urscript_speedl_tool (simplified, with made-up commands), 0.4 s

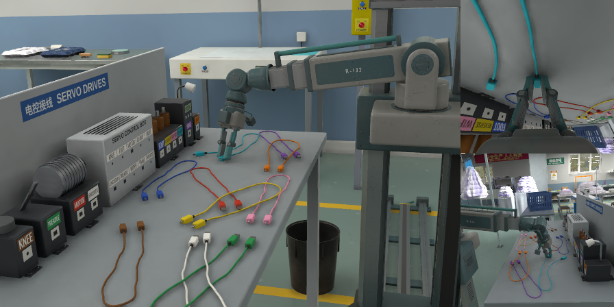R -37 517 1669, -24 93 -29, 77 0 -64, 14. Base. Camera 537, -1 30 96, 100 4 0

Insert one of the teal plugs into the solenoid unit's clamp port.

speedl(in_tool([-0.026, -0.010, -0.073, 0.06, 0.00, 0.16]), a=5)
rq_move(255)
set_base([0.000, 0.000, 0.000])
